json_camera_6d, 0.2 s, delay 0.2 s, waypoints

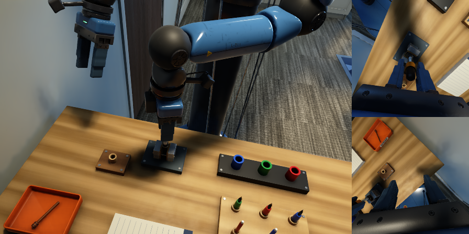R -216 -124 630, -27 88 40, -71 -46 54, 58. L -24 32 604, -6 69 72, 17 72 -67, 29. Base. Camera 580, 6 -69 -73
{"right": {"position": [-0.216, -0.124, 0.630], "rotation": [-0.656, 0.135, -0.742, -0.706, -0.457, 0.541], "gripper": 0.058}, "left": {"position": [-0.024, 0.032, 0.604], "rotation": [0.983, -0.085, 0.163, 0.173, 0.721, -0.671], "gripper": 0.029}, "base": [0.000, 0.000, 0.000]}

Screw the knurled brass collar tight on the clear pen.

{"right": {"position": [-0.216, -0.124, 0.630], "rotation": [-0.656, 0.135, -0.742, -0.706, -0.457, 0.541], "gripper": 0.058}, "left": {"position": [-0.024, 0.031, 0.604], "rotation": [0.493, -0.611, 0.619, 0.868, 0.394, -0.303], "gripper": 0.029}, "base": [0.000, 0.000, 0.000]}
